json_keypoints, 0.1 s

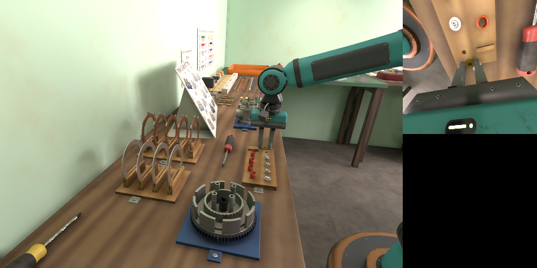R 586 -25 17, 0 0 -100, 99 13 0, 20. Camera 532 744 371, 32 -86 -39, -93 -36 1
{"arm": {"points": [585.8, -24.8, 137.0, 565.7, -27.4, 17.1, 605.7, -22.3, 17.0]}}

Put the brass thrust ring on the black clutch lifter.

{"arm": {"points": [586.6, -23.5, 154.8, 576.4, -24.8, 34.9, 596.6, -22.2, 34.8]}}
